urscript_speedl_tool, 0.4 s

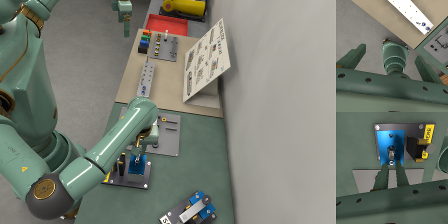R -12 677 372, -1 100 -6, -99 -2 -13, 17. L -127 507 883, 0 100 0, 33 0 -94, 110. Base. Camera 1653, 10 76 64, 99 -13 0

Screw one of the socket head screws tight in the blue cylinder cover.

speedl(in_tool([-0.001, -0.001, -0.002, 0.01, 0.00, -2.09]), a=5) # right
rq_move(216) # right
speedl(in_tool([0.000, 0.000, 0.000, 0.00, 0.00, 0.00]), a=5) # left
rq_move(0) # left
set_base([0.000, 0.000, 0.000])
